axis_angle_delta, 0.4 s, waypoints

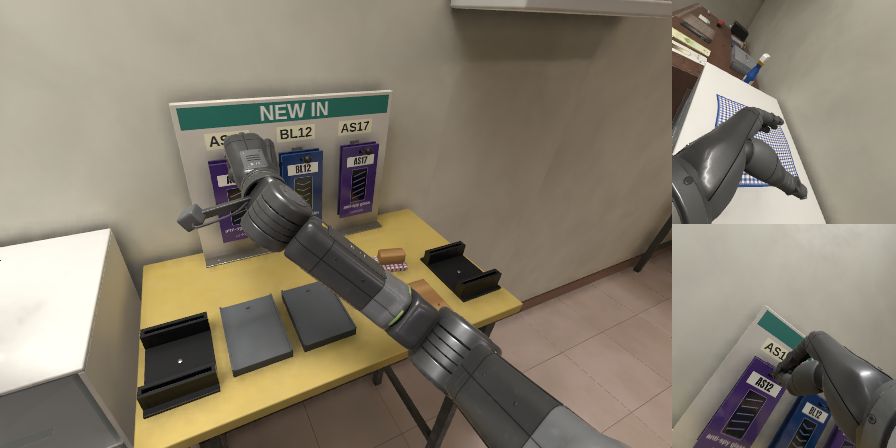R 691 -105 253, 83 1 -56, 56 0 83, 0, tips 14 42 124, 22 47 124, 5 46 122, -10 43 56, -22 42 51. L 589 319 223, 98 -1 -17, -1 -100 1, 96, tips 15 12 123, 21 -105 124, 4 -106 126, -13 -107 122, -28 -105 102. Base. Head -24 29. Camera 113 -36 502, 76 -36 -55, -41 -91 4

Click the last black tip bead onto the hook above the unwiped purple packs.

right position: -0.2 0.1 -0.2; rotation: -0.33 0.95 0.03 1.2; thumb: 0.2 -0.3 0.0; index: 0.2 0.9 0.1; middle: 0.1 1.0 0.3; ring: 0.0 -0.3 0.6; little: 0.1 -0.2 0.5
left position: 0.6 -0.1 -0.2; rotation: 0.29 0.96 0.00 0.3; gripper: 9.6; thumb: 0.0 0.0 0.0; index: 0.0 -0.1 0.0; middle: 0.0 0.0 0.0; little: 0.0 0.0 0.0
base: 0.0 0.0 0.0
